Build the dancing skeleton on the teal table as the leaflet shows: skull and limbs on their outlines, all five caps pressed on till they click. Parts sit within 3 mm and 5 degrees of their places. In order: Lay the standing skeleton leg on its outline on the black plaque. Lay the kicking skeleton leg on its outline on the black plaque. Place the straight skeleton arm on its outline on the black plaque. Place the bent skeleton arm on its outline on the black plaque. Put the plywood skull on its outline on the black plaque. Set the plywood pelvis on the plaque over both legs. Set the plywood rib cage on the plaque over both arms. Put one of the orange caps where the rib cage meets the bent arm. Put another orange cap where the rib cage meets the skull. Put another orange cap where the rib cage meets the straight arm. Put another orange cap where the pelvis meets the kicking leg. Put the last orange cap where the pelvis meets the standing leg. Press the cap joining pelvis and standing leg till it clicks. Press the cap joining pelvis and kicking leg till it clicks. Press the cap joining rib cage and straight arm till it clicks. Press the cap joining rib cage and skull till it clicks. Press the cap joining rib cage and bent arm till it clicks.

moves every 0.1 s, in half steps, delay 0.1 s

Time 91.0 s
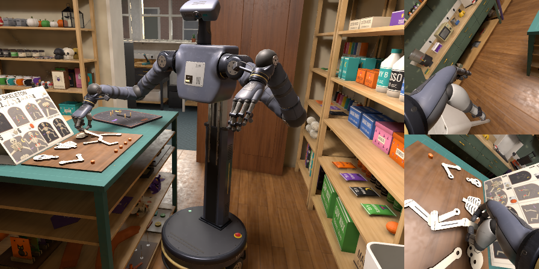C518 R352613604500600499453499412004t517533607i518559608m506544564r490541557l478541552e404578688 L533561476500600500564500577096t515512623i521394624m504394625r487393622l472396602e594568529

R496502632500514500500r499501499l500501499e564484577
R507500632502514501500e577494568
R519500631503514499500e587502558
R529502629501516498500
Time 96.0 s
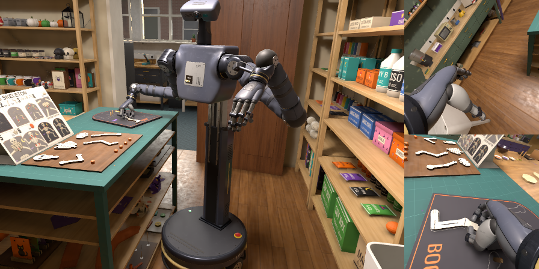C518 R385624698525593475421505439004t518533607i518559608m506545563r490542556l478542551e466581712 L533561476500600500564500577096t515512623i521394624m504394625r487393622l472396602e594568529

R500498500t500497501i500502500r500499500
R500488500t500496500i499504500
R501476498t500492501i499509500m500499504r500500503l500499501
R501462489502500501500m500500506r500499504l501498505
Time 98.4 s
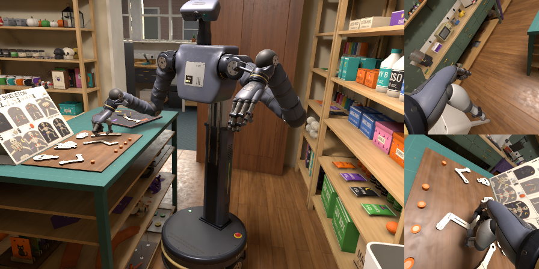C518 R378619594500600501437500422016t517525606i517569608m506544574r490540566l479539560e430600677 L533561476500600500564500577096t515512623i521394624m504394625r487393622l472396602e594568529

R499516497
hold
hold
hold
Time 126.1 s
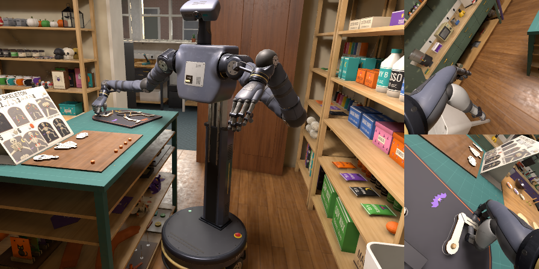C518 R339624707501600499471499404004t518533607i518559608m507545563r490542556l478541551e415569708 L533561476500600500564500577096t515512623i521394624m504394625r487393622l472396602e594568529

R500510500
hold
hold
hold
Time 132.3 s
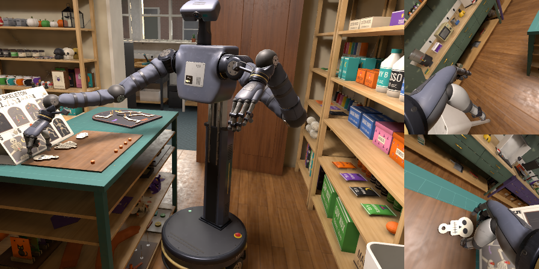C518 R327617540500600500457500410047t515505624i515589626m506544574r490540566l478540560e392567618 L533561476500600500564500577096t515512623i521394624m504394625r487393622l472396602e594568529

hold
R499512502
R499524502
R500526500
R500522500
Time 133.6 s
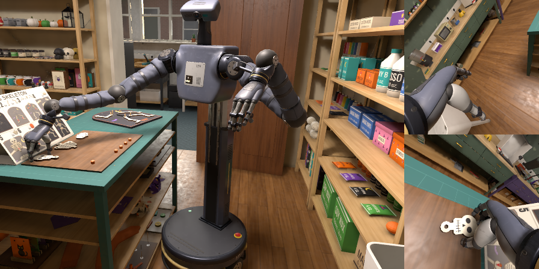C518 R327622540500600500457500410044t515507624i515587625m506544574r490540566l478540560e393567617 L533561476500600500564500577096t515512623i521394624m504394625r487393622l472396602e594568529

Rt500504500i500495500
Rt500504500
Rt500504500i500495500
Rt500504500i501495500
Rt500504500
Rt500504500i500495500
Rt500501500i500498500
Rt500507500i500492500m500500498r500500499l500500499
Rt500512499i501487499m500500497r500500497l501500497
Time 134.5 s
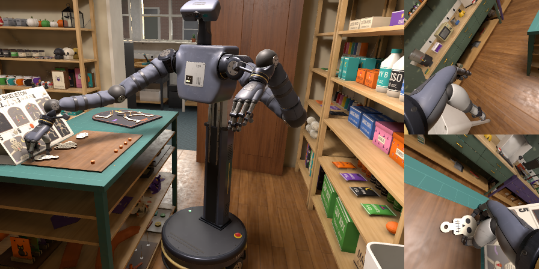C518 R327622540500600500457500410036t515511624i515581625m506544574r490540566l478540559e393567616 L533561476500600500564500577096t515512623i521394624m504394625r487393622l472396602e594568529

Rt501515498i502485498m500500497
Rt501516498i502485498m500500497r500500497
R499494502i502484498m500500497r500500497l501500498
R500480504m500500497l500500498
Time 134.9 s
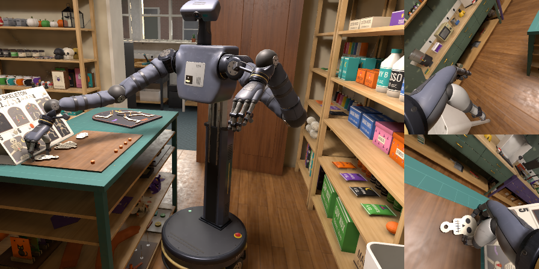C518 R327622540500600500457500410034t515513624i515580625m506544570r490540563l479540557e393567616 L533561476500600500564500577096t515512623i521394624m504394625r487393622l472396602e594568529

R500456518500502500500m500500497r500500497l500500498
R502440541500504500500m500500497r500500497l500500498
R505446574500508500500
R506460604501510498500m500500497r500501497l500501498
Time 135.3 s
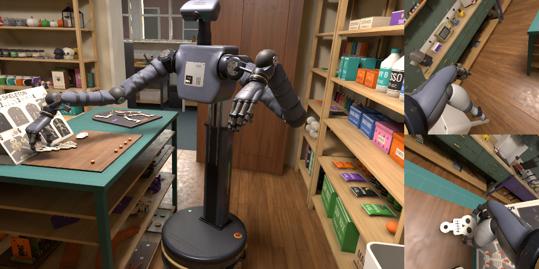C518 R327611549499600500454500411034t515513624i516580625m506544566r490540559l479540554e391572629 L533562475500600500564500577096t515512623i521394624m504394625r487393622l472396602e594568529

R505478623501510498500
R505492632499512497500
R506500638499512497500i501485498m500501498r500501499l500501498
R506500638501512498500
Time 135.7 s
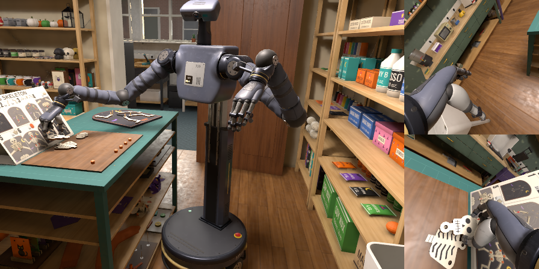C518 R328609577500600500446499416034t515513624i515580625m506544564r490541557l478541552e392579655 L533561476500600500564500577096t515512623i521394624m504394625r487393622l472396602e594568529

R506500638501512498500e529506616
R506500638501512498500r499502499e535500612
R506500638501512498500e540492608
R505500637500512500500e543488600
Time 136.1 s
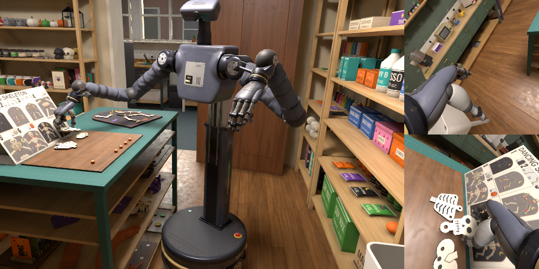C518 R330608607500600500439500421035t515513624i515580625m506545563r490543556l478542551e400579680 L533561476500600500564500577096t515512623i521394624m504394625r487393622l472396602e594568529

R504500639500512500500e549490590
R506500640501512498500
R506500638501512498500
R505502637501512498500
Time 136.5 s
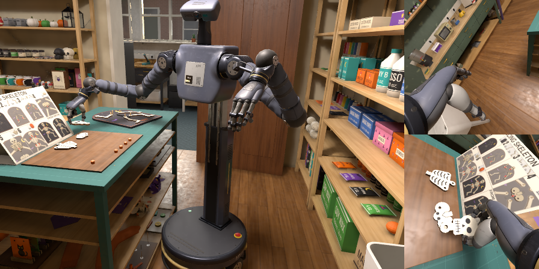C518 R331608633499600500433499426035t515513624i515580625m506545563r489543556l478542551e408578694 L533561476500600500564500577096t515512623i521394624m504394625r487393622l472396602e594568529

R504502639501512498500
R506500640501512498500
R506502640500514500500
R506502640502514501500
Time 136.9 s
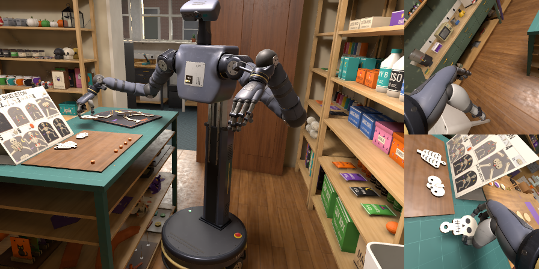C518 R333608667500600499425499433035t515513624i515580625m506545563r489543556l478542551e423577706 L533561476500600500564500577096t515512623i521394624m504394625r487393622l472396602e594568529

R506502640503512499500
R506502640501512498500
R506502640500512500500
R506500638500512500500t502515498
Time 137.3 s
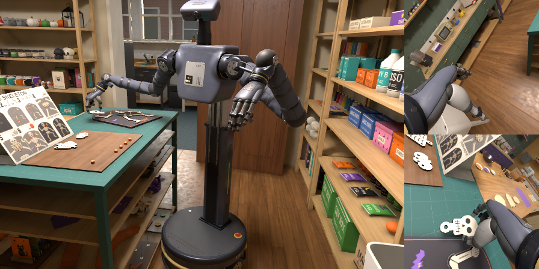C518 R334608693500600500420500440035t515513624i515580625m506545563r489543556l478542551e428576710 L533561476500600500564500577096t515512623i521394624m504394625r487393622l472396602e594568529

R507500636501512498500
R507500632503512499500
R505500619502512501500
R504502603502510501500
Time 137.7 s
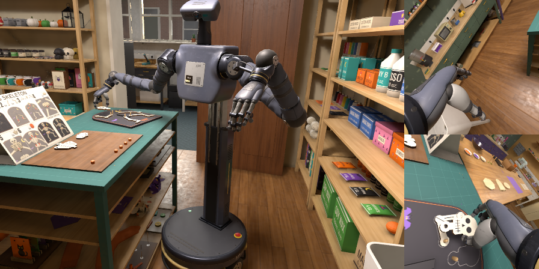C518 R335608726500600499415499448035t516513624i515580625m506545563r489543556l478542551e427570715 L533561476500600500564500577096t515512623i521394624m504394625r487393622l472396602e594568529

R503508582503508499500
R501516559503506499500
R500516536
R500512518
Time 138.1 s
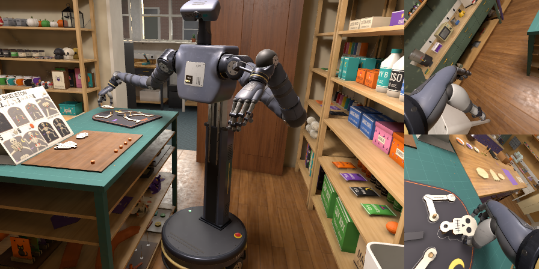C518 R336611739500600500413500451035t516513624i515580625m506545563r489543556l478542551e424566715 L533561476500600500564500577096t515512623i521394624m504394625r487393622l472396602e594568529

R501506507
hold
hold
hold
R498504499500498500500
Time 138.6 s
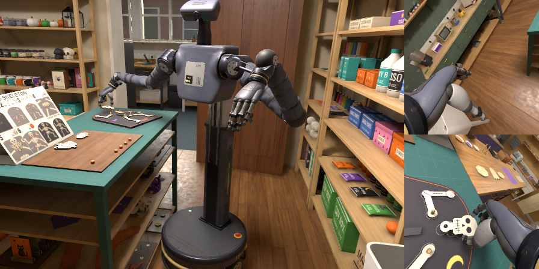C518 R336612740500600500413500452035t516513624i515580625m506545563r489543556l478542551e423565715 L533561476500600500564500577096t515512623i521394624m504394625r487393622l472396602e594568529

R496506500497496501500
R496510500
R500514500
R502516501
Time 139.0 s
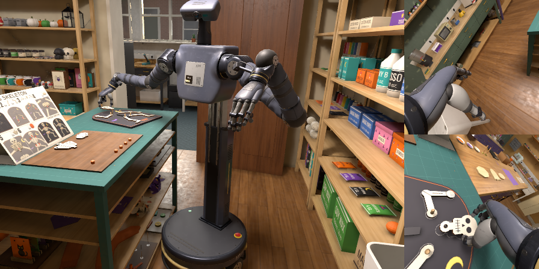C518 R335613740500600499413499450035t516513624i515580625m506545563r489543556l478542551e421565715 L533561476500600500564500577096t515512623i521394624m504394625r487393622l472396602e594568529

R500518500
R500520500
R500522500
R500520500
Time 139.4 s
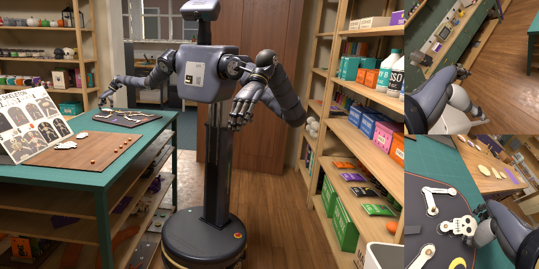C518 R335617740500600499413499450035t516513624i515580625m506545563r489543556l478542551e421566714 L533561476500600500564500577096t515512623i521394624m504394625r487393622l472396602e594568529

R500516500t500515498
R500508500
hold
hold
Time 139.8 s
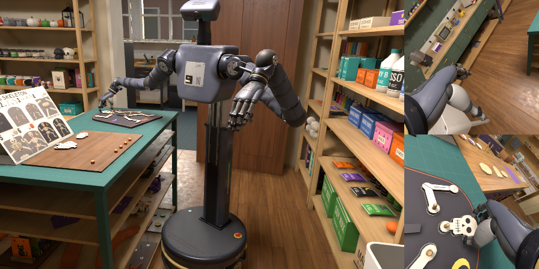C518 R335621740500600499413499450035t516513624i515580625m506545563r489543556l478542551e420566713 L533561476500600500564500577096t515512623i521394624m504394625r487393622l472396602e594568529

Rt500511499i501488499
Rt500504500i500496500
Rt500499500i500501500
R500496500t500498500i500502500
R500488500t500497500i500503500
R501476498t500496500i500504500
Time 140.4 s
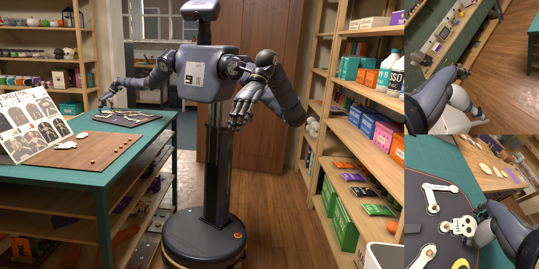C518 R335620740500600499413499450038t516510624i515582626m506545563r489543556l478542551e420566713 L533561476500600500564500577096t515512623i521394624m504394625r487393622l472396602e594568529

R502458492t500493500i500507500m500499505r500498504l500499504
R503446481500502500500m500498507r500499504l500499503
R503454454500506500500m500499508r500498507l501498506
R505472424500510500500t499499500m500500506l500500503
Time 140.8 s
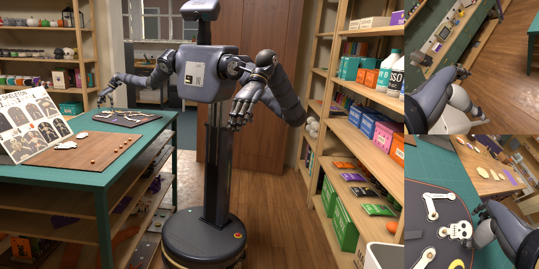C518 R336610735499600499412499452047t516504624i515589626m506543569r490541560l478540554e425568715 L533561476500600500564500577096t515512623i521394624m504394625r487393622l472396602e594568529

R506488395500512500500m500500504r500500504l500501503
R506498373498512499500m500500503r500500502l500500502
R506500364498514499500r500500502l501500502e535536484
R507498362500516500500
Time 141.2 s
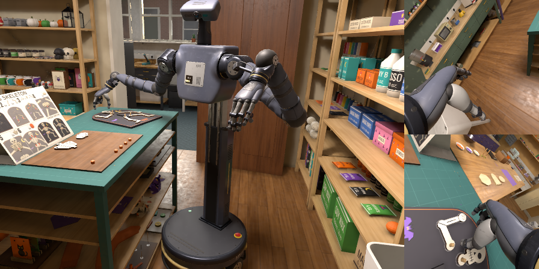C518 R337609709500600500408500461048t515504624i515589626m506543574r490541565l478540558e435577712 L533561476500600500564500577096t515512623i521394624m504394625r487393622l472396602e594568529

R508498361500514500500r500500501l501500501
R507500362498514499500l500499501
R507502362498516499500
R507500362497516501500l500499501
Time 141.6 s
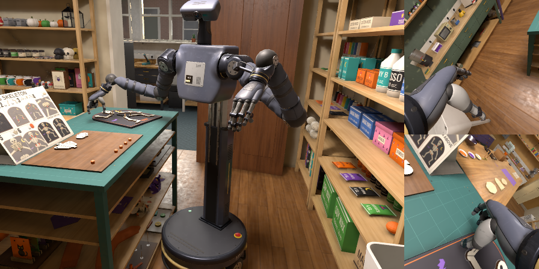C518 R339609679500600500404500472048t515504624i515589626m506543574r490541566l478539559e435583707 L533561476500600500564500577096t515512623i521394624m504394625r487393622l472396602e594568529

R507498362497514501500
R508500365500514500500
R508500365500516500500
R508500365498516499500
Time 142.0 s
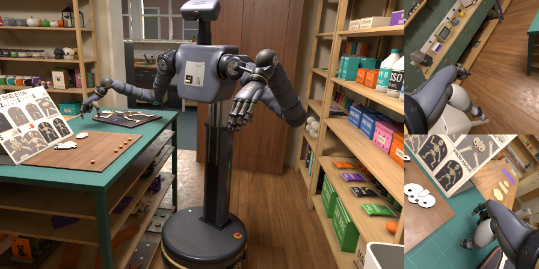C518 R341609649499600500401499483048t515504624i515589626m506543574r490541566l478539560e426588696 L533561476500600500564500577096t515512623i521394624m504394625r487393622l472396602e594568529

R506498373498514499500
R506500386500512500500
R505510406500510500500
R506520427500506500500
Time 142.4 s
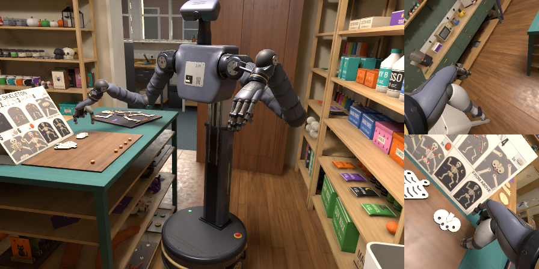C518 R342609626499600500400499492048t515504624i515589626m506543574r490541566l478539560e418591685 L533561476500600500564500577096t515512623i521394624m504394625r487393622l472396602e594568529

R504530453498504499500
R502536474
R501530489
R499518497500500500500
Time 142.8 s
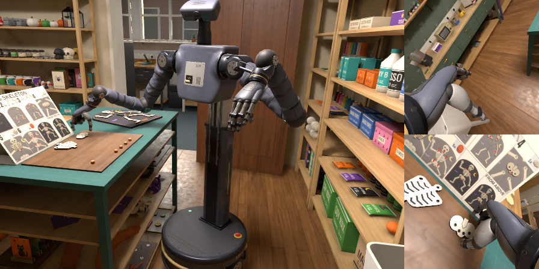C518 R342615616500600500400500495048t515504624i515589626m506543574r490541566l478539560e416594676 L533561476500600500564500577096t515512623i521394624m504394625r487393622l472396602e594568529

R500508500
hold
hold
R500512500
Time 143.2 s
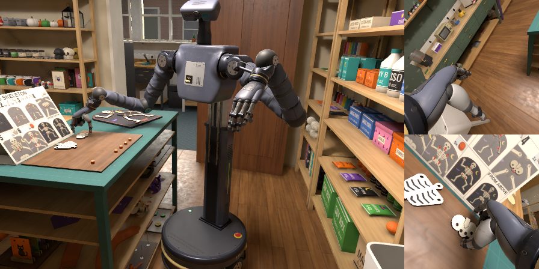C518 R342617616500600500400500495048t515504624i515589626m506543574r490541566l478539560e417595676 L533561476500600500564500577096t515512623i521394624m504394625r487393622l472396602e594568529

R500524500
R500528500
R500522500
R502512501
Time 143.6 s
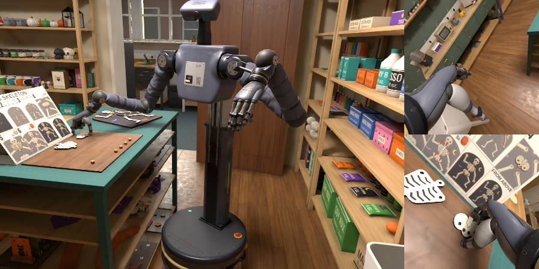C518 R342622616500600500400500495048t515504624i515589626m506543574r490541566l478539560e419596675 L533561476500600500564500577096t515512623i521394624m504394625r487393622l472396602e594568529

hold
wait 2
Rt500505500i500495500
hold
R500502500t500505500
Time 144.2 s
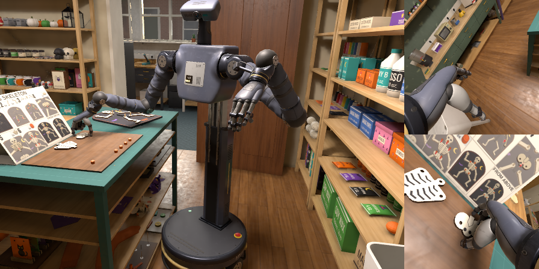C518 R342622616500600500400500495045t515506624i515588625m506543574r490541566l478539560e419596676 L533561476500600500564500577096t515512623i521394624m504394625r487393622l472396602e594568529

Rt500504500i500495500
Rt500504500i500495500
Rt500504500i500495500
Rt500504500i500495500
Rt500504500i500495500
Ri500495500
Rt500501500i500498500
Rt501507500i501493500m500500499r500500499l501500499
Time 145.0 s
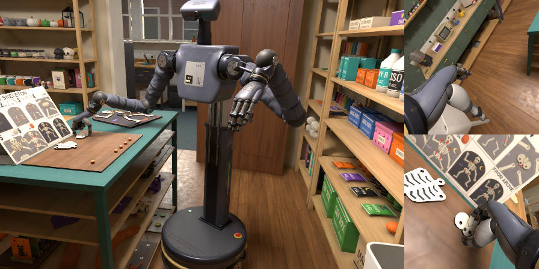C518 R342622616500600500400500495037t515511624i515582625m506543574r490541566l478539560e419596676 L533561476500600500564500577096t515512623i521394624m504394625r487393622l472396602e594568529

Rt501512499i501487499m500500497r500500497l501500497
R500496500t501514499i501485499
R500486500t501515498i502484498m500500497r500500497l501500497
R505468507500502500500t501515498m500500497r500500497l501501497
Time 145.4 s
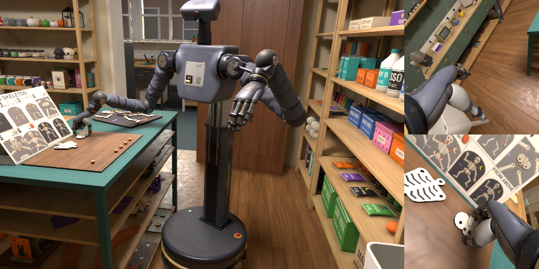C518 R343622616500600500400500495034t515512624i515580626m506544571r490540563l479539557e419596676 L533561476500600500564500577096t515512623i521394624m504394625r487393622l472396602e594568529

R518448522500504500500m500500497
R538444544500508500500i501485498m500500497r500500497l500500498
R558452567500512500500m500500497r500501497l500500498
R569470589500516500500
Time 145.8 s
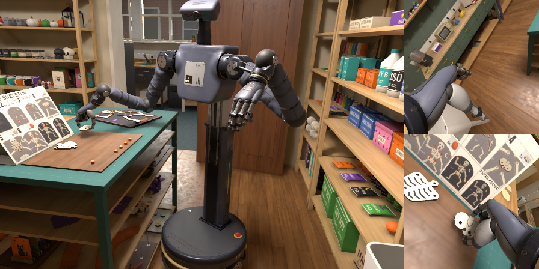C518 R348611623500600500400500500034t515513624i515580625m506544568r490540560l479540554e420595679 L533562475500600500564500577096t515512623i521394624m504394625r487393622l472396602e594568529

R576486603500518500500m500500497r500501498l500501498
R575496612501520498500
R570500618501520498500e606488565
R561502623501520498500m500501498r500501499l500501499e612480559
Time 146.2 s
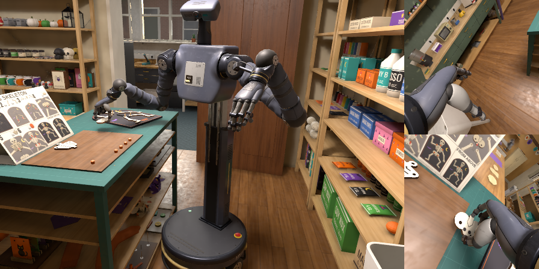C518 R364608646499600499401500513034t515513624i515580625m506544564r490541557l478540552e438595693 L533561476500600500564500577096t515512623i521394624m504394625r487393622l472396602e594568529

R553502625501522498500e612474545
R545500628503522499500
R537500631503520499500r500501499
R527502633500520500500
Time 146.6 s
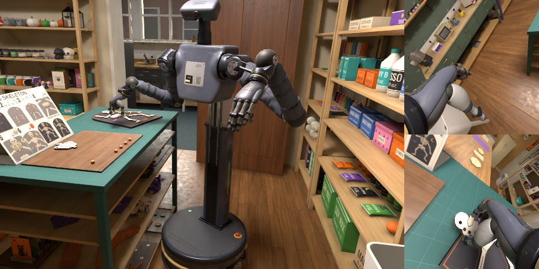C518 R376608677500600500405500530035t515513624i515580625m506545563r490542556l478541551e467588704 L533561476500600500564500577096t515512623i521394624m504394625r487393622l472396602e594568529

R518502632500522500500
R511500624502520501500
R504500612502516501500
R499506591500514500500
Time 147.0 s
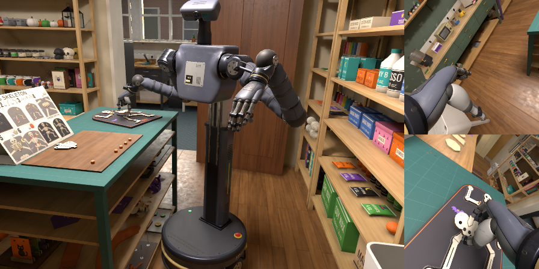C518 R379608702500600500410500543035t515513624i515580625m506545563r490543556l478541551e477584706 L533561476500600500564500577096t515512623i521394624m504394625r487393622l472396602e594568529

R496514570501512498500
R494516546503508499500e501494507
R496514525502504501500
R499508511
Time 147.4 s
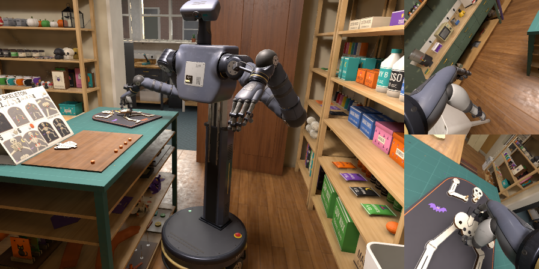C518 R378612716500600500413500549035t515513624i515580625m506545563r490543556l478541551e478581708 L533561476500600500564500577096t515512623i521394624m504394625r487393622l472396602e594568529

R501504503
hold
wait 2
R500502500500498500500
R500506500500496500500
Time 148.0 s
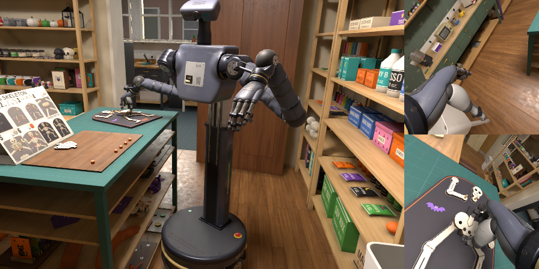C518 R378612716500600500413500549035t515513624i515580625m506545563r490543556l478541551e478581708 L533561476500600500564500577096t515512623i521394624m504394625r487393622l472396602e594568529

R500510500500496500500
R500514500
R500518500
R500520500
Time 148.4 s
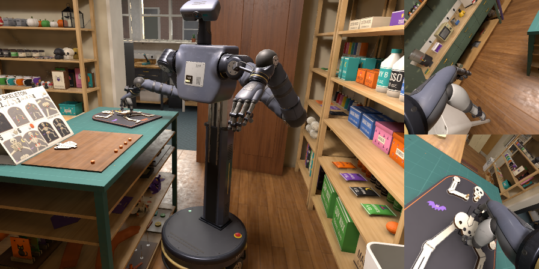C518 R378615716500600500412500547035t515513624i515580625m506545563r490543556l478541551e479582707 L533561476500600500564500577096t515512623i521394624m504394625r487393622l472396602e594568529

R500518500
R500514500
R500508500
hold
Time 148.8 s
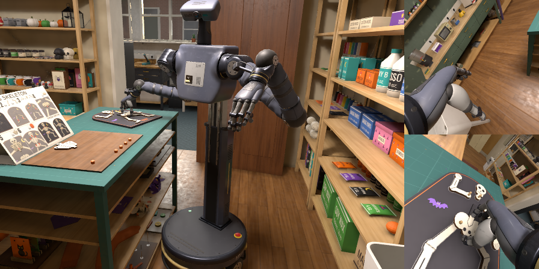C518 R378618716500600500412500547035t515513624i515580625m506545563r490543556l478541551e479583706 L533561476500600500564500577096t515512623i521394624m504394625r487393622l472396602e594568529

hold
R500500500t500512499i501489499
Rt500504500i500496500
Rt500499500i500501500
R500498500t500498500i500502500
R500490500t500497500i500503500
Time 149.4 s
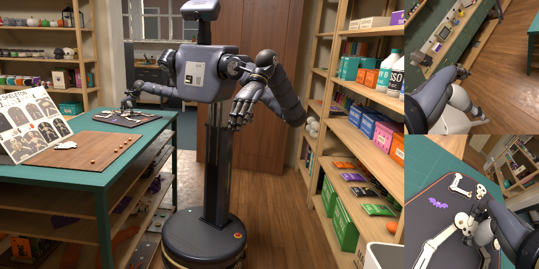C518 R378618716500600500412500547037t515511624i515582626m506545563r490543556l478541551e480583706 L533561476500600500564500577096t515512623i521394624m504394625r487393622l472396602e594568529

R498478499t500496500i500504500
R496464489500498500500t500489500i500511500m500499505r500500503l500500503
R493454474500496500500t500485500i500515500m500498507r500499504l500499503
R484464447500494500500t500488500m500498508r500498507l501498506
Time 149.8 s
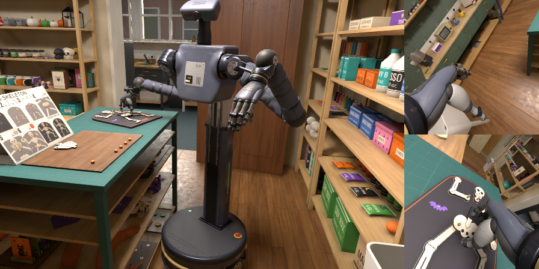C518 R377611713500600500411500546053t515500625i515593626m506543567r490542559l478541553e478581708 L533561476500600500564500577096t515512623i521394624m504394625r487393622l472396602e594568529

R476480423500492500500m500500506l500499503
R470492400500488500500m500501504r500500503l500500503
R467498384500486500500m500501503r500500502l500500502e440522494
R466500377500486500500r500500502e428522491
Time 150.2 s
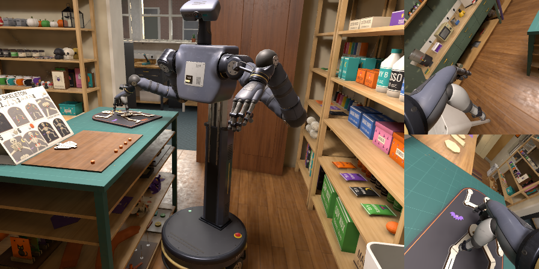C518 R372609696499600500408499540062t515494624i515599626m506543573r490541563l478540557e471584708 L533561476500600500564500577096t515512623i521394624m504394625r487393622l472396602e594568529

R466500377500486500500
R464500376498484499500r500499501l501500501
R464500376498484499500r500499501
R464500376500486500500
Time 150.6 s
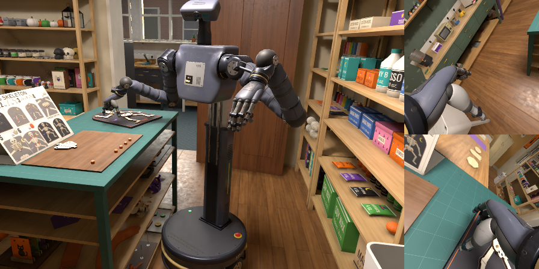C518 R365609669500600500404500529062t515494624i515599626m506543574r490540565l479540559e454589704 L533561476500600500564500577096t515512623i521394624m504394625r487393622l472396602e594568529

R466500377500486500500l500499501e405512458
R466498377498484499500e406506450
R465498379498484499500e412506440
R466500377500486500500
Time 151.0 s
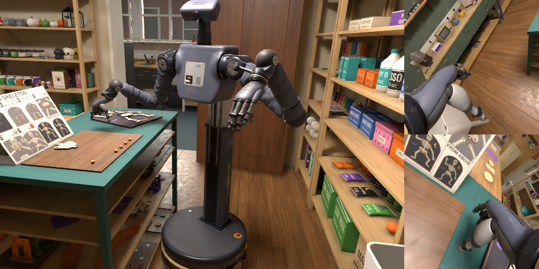C518 R356608638500600500401500517062t515494624i515599626m506543574r490540566l479539560e428593691 L533561476500600500564500577096t515512623i521394624m504394625r487393622l472396602e594568529

R466500377500486500500
R464500376497484501500
R464500376497484501500
R466500377498484499500
